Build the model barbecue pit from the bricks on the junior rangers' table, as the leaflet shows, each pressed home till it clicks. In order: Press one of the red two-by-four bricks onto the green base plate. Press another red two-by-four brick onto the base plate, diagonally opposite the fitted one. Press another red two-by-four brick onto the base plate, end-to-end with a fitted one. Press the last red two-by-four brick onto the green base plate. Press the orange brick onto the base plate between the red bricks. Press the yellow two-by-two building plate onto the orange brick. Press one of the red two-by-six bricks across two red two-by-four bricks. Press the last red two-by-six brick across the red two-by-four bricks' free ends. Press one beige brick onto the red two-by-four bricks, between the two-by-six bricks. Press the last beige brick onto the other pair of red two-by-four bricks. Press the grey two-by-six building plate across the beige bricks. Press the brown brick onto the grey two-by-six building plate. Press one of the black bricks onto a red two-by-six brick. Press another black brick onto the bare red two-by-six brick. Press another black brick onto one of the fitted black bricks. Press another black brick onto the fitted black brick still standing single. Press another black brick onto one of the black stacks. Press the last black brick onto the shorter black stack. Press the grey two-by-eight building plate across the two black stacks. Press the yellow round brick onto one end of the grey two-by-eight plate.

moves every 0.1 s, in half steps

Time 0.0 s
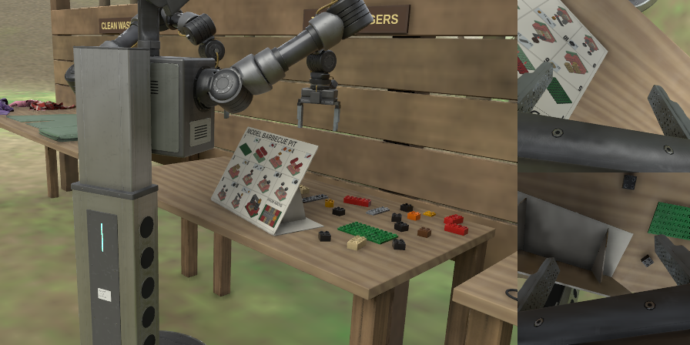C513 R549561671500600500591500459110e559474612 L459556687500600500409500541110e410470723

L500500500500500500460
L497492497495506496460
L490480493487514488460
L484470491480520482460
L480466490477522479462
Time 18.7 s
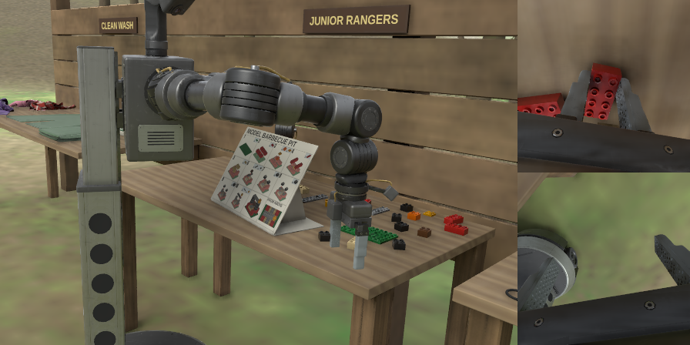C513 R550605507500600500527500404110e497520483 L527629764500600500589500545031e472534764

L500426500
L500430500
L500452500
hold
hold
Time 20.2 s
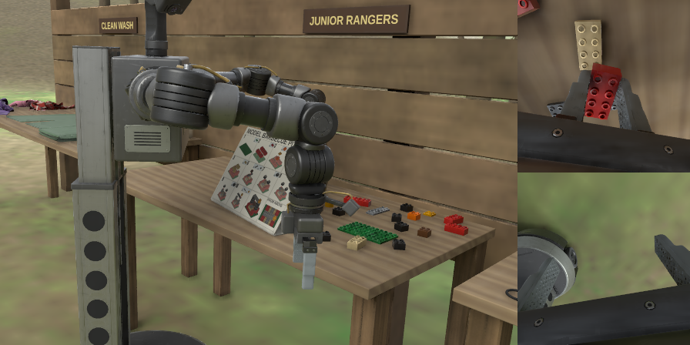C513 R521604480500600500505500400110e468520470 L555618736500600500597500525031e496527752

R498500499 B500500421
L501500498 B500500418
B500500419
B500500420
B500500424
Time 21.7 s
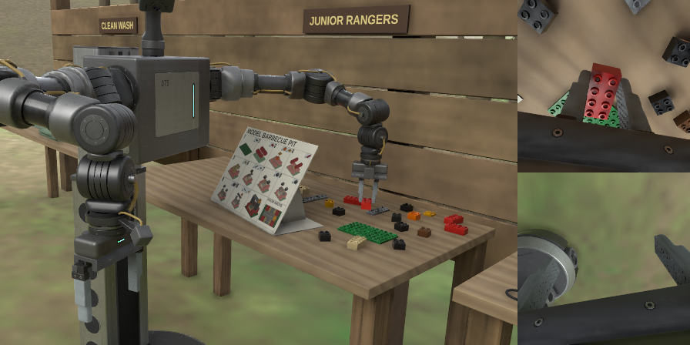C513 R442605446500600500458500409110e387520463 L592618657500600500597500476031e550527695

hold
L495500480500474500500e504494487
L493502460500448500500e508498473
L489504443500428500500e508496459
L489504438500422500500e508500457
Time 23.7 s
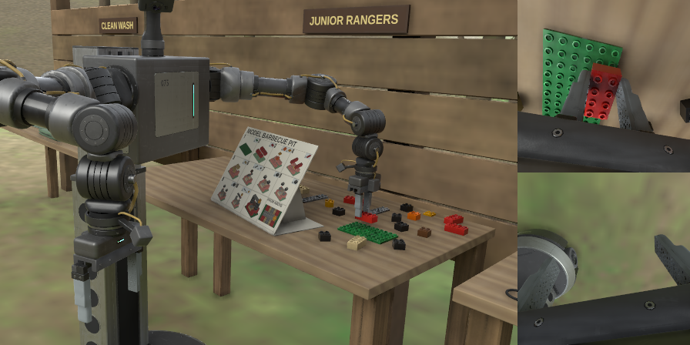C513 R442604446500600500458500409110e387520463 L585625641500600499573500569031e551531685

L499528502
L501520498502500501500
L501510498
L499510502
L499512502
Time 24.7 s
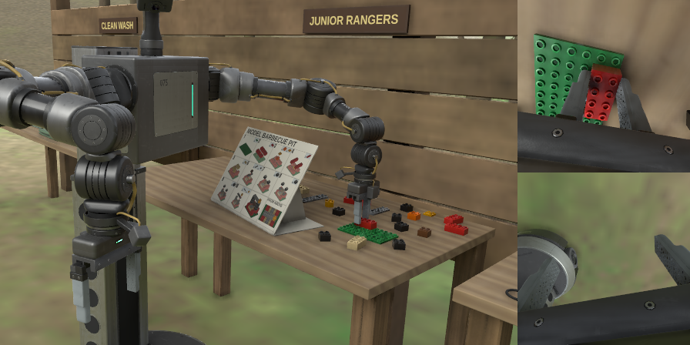C513 R442605446500600500458500409110e387520463 L585630641501600500573500569031e551535684

hold
L500526500503500505500
L500530500506500508500
hold
hold
hold
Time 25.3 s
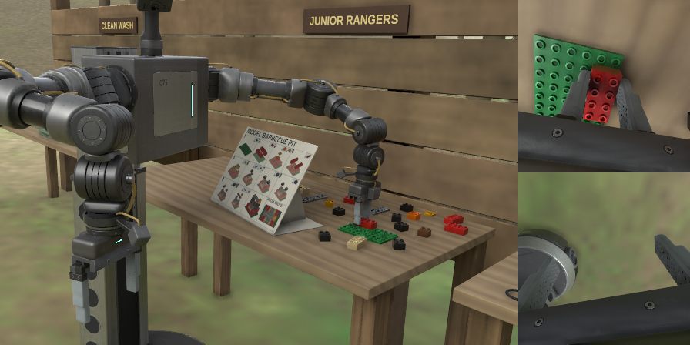C513 R442605446500600500458500409110e387520463 L585630641498600503573500569031e551536681

hold
L500512500
L500500500501500502510
L500498500501500502505
L498498499500500500500
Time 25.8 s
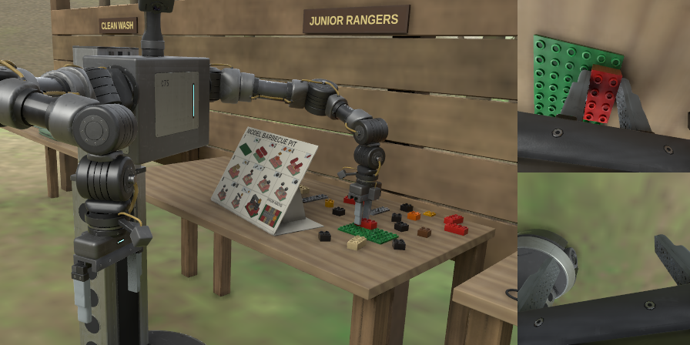C513 R442605446500600500458500409110e387520463 L585630641497600503573500569035e551535681

hold
L498494499
L500480500
L502466499
L512468489497500497500
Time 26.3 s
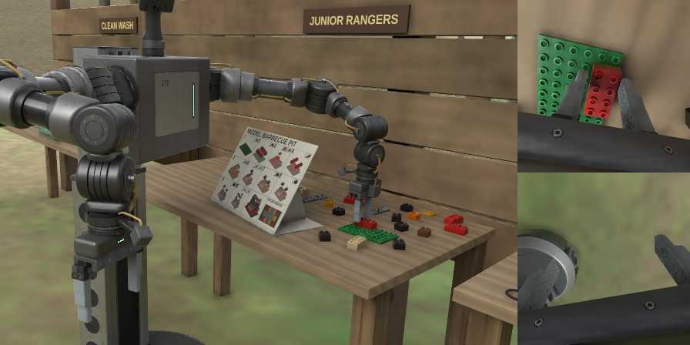C513 R442605446500600500458500409110e387520463 L585627641497600503573500569036e551533682

L519482478493500494500
L518494480e501492490
hold
hold
L500500500500500500464
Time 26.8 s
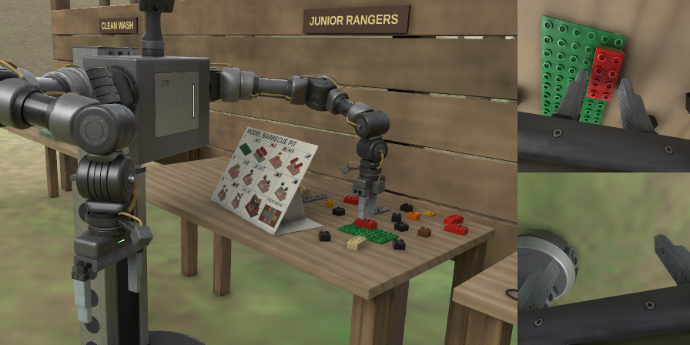C513 R442605446500600500458500409110e387520463 L588625638500600500573500569036e552531680

hold
hold
hold
hold
hold
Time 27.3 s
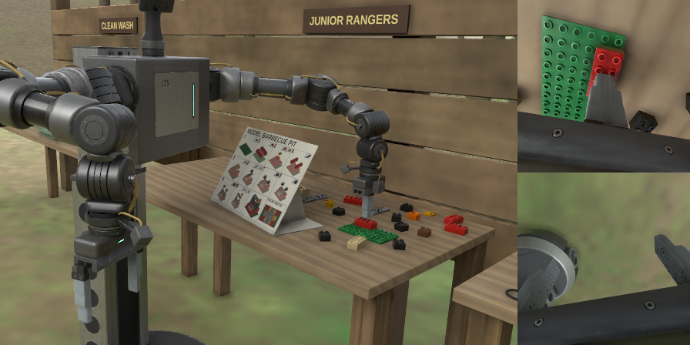C513 R442605446500600500458500409110e387520463 L588625638500600500573500569000e552531680

L498502501
L499512502
L500522500
L500528500
L500526500
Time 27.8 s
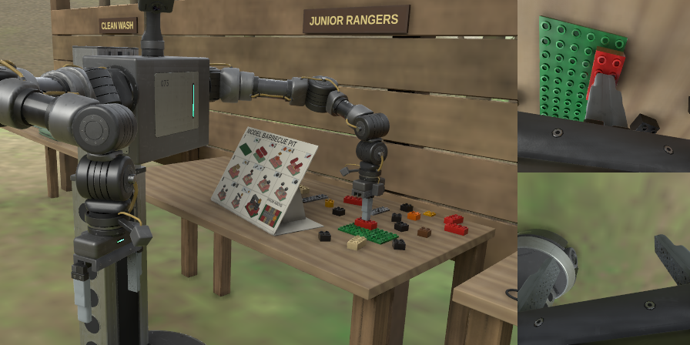C513 R442605446500600500458500409110e387520463 L588627638500600500573500569000e552533680

L499526502
L499526502
hold
hold
L498512501
L498498501
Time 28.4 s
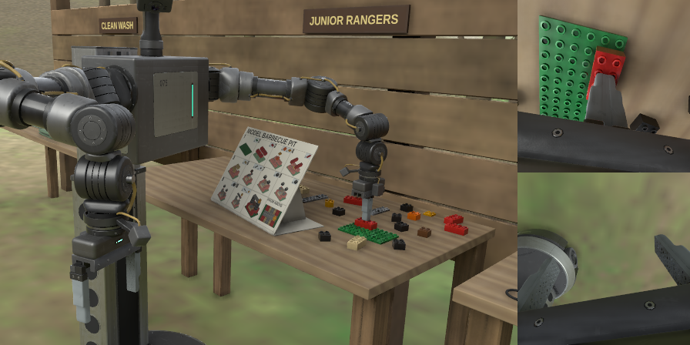C513 R442605446500600500458500409110e387520463 L588627638501600500573499569000e552533680

L499492502
L499484502500500500540
L495472509500500500540
L488464521500502500540
L476466555500504500540
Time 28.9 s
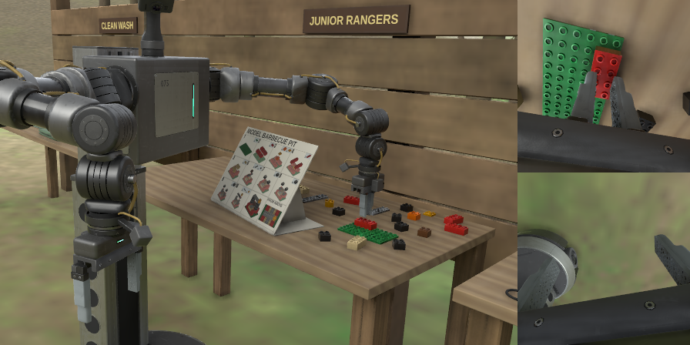C513 R442605446500600500458500409110e387520463 L587622639500600500573500568025e552530683

L462474587500506500527
L451484611499508502500e477482622
L446492616499508502500e469484622
L446496616500508500500
L447498612500508500500
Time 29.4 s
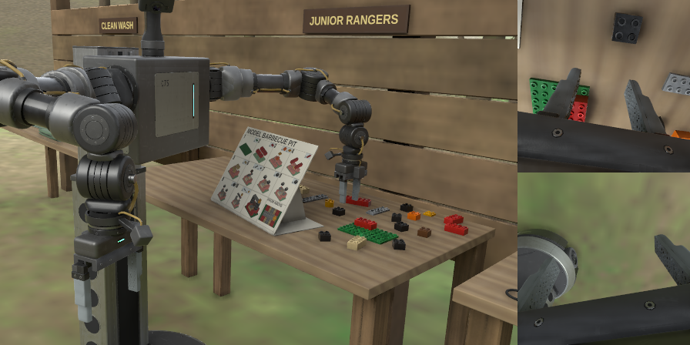C513 R442605446500600500458500409110e387520463 L576619663500600500577500564052e545526709

L449496612500508500500
L448496614499508502500
L448496616499508502500
L448498616499508502500
L446498614502506501500
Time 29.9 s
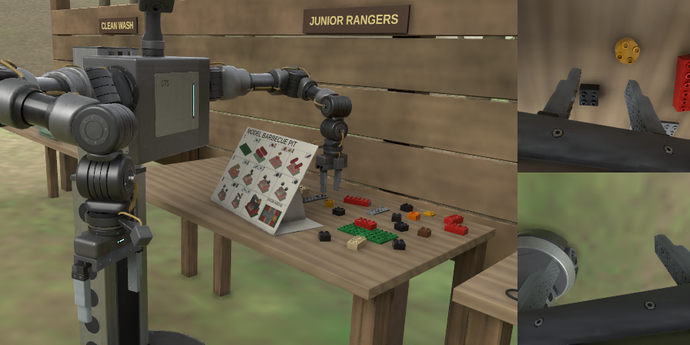C513 R442605446500600500458500409110e387520463 L563618690500600500581500559052e530527735

L449498612502506501500
L449496612500508500500
L448496614500508500500
L446496616500508500500
L446498616502506501500
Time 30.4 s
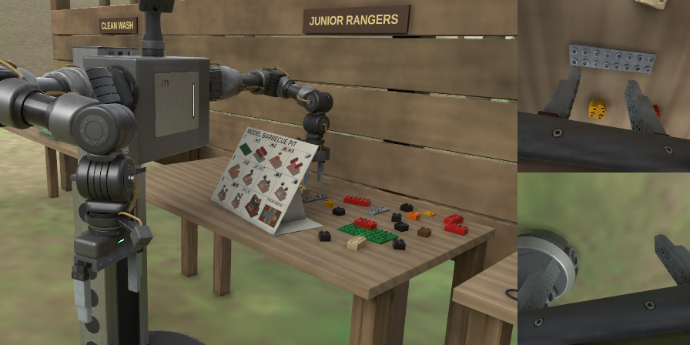C513 R442605446500600500458500409110e387520463 L551617716500600500584500554052e509529754

L448498616500506500500
L448498614500508500500
L446498614500508500500
L447498612502508501500e413490533
L446498614502506501500e419472527
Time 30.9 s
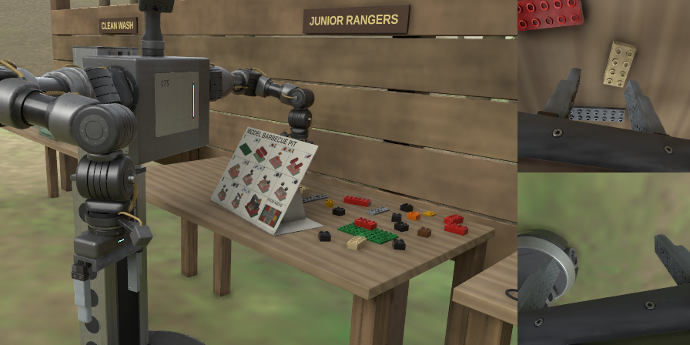C513 R442605446500600500458500409110e387520463 L538616743500600500587500549052e486530765

L449500610502508501500e433456516
L462512587e455462512
L475524559500504500500e478480504
L489520530500502500500e491490504
hold
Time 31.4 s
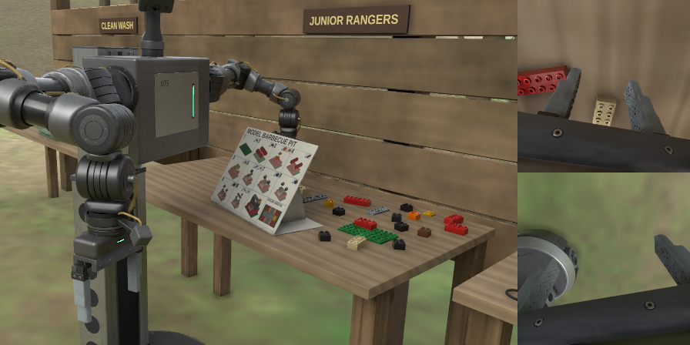C513 R442605446500600500458500409110e387520463 L530619761500600500589500545052e476523767

hold
L498502499
hold
L496488501500492500500
L491466504499478498500
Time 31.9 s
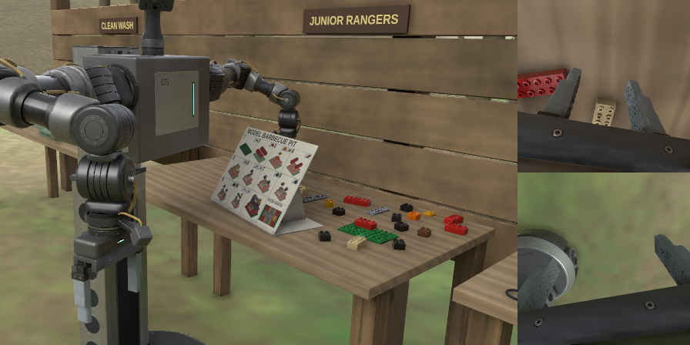C513 R442605446500600500458500409110e387519463 L529619761500600500589500546052e476523767

L483438510499460496500e459470505
L471412513497442495500e443444504
L466394515497432495500e442422498
L466386515495426494500e438408492
L466386517495426494500e440400483
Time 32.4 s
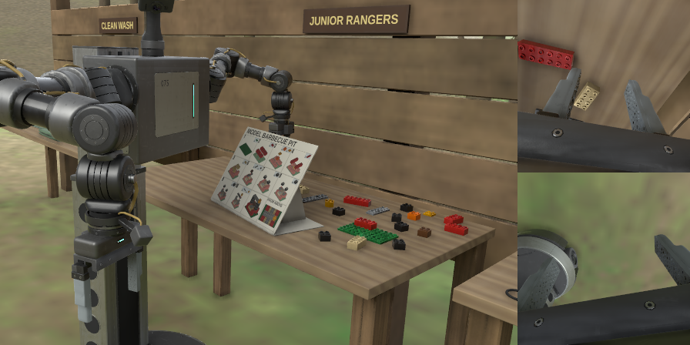C513 R442605446500600500458500409110e387520463 L523599764504600499560498580052e463510768

L466386517493426494500e441396475
L466386517493426496500e439408472
L466386515491426495500e443414467
L466388517491426495500e443428467
L466388517491426495500
